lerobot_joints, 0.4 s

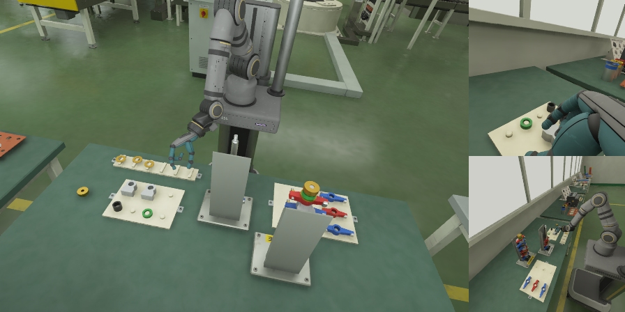R joints 25 27 13 130 29 -35 28, 514 -120 132, 58 19 -79, 40 -91 8, 20, tips 13 16 104, 13 62 105, 6 37 62. Torso joints 536. Base. Camera 1080 92 721, -75 -6 -66, -17 98 10
{"j1.pos": 24.8, "j2.pos": 27.0, "j3.pos": 12.8, "j4.pos": 130.4, "j5.pos": 29.3, "j6.pos": -34.9, "j7.pos": 28.4, "grip.pos": 25, "thumb_x.pos": 12.7, "thumb_y.pos": 16.3, "thumb_z.pos": 104.1, "index_x.pos": 12.8, "index_y.pos": 62.0, "index_z.pos": 105.0, "middle_x.pos": 5.5, "middle_y.pos": 36.8, "middle_z.pos": 61.9, "t1.pos": 535.5, "forward.pos": 0.0, "left.pos": 0.0, "turn_left.pos": 0.0}

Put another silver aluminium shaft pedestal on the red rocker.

{"j1.pos": 28.7, "j2.pos": 41.5, "j3.pos": 9.9, "j4.pos": 120.4, "j5.pos": 38.6, "j6.pos": -41.1, "j7.pos": 31.9, "grip.pos": 26, "thumb_x.pos": 12.4, "thumb_y.pos": 16.3, "thumb_z.pos": 104.1, "index_x.pos": 12.7, "index_y.pos": 62.0, "index_z.pos": 105.0, "middle_x.pos": 5.5, "middle_y.pos": 37.0, "middle_z.pos": 62.2, "t1.pos": 535.7, "forward.pos": 0.0, "left.pos": 0.1, "turn_left.pos": 0.0}
